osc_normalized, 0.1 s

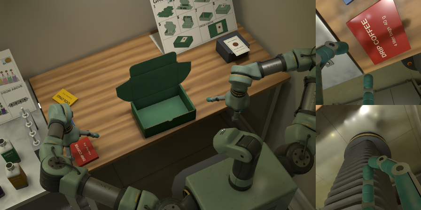R 368 -220 950, 0 0 -100, -87 -50 0, 74, tips 0 -117 122, 8 4 147, -8 4 147. L 562 401 870, 0 0 -100, 8 -100 0, 111, tips 0 105 133, 37 -21 147, -37 -21 147. Base. Camera -363 394 2262, 56 -22 -80, -42 -90 -4

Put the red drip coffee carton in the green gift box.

[0.000, 0.000, 0.000, 0.000, 0.000, 0.000, -0.03, 0.000, 0.000, 0.000, 0.000, 0.000, 0.000, 0.000, 0.000, 0.000, 0.000, 0.000, 0.000, 0.000, 0.000, 0.000, -0.60, 0.000, -0.007, 0.007, 0.000, 0.000, 0.000, 0.000, 0.000, 0.000, 0.000, 0.000, 0.000]
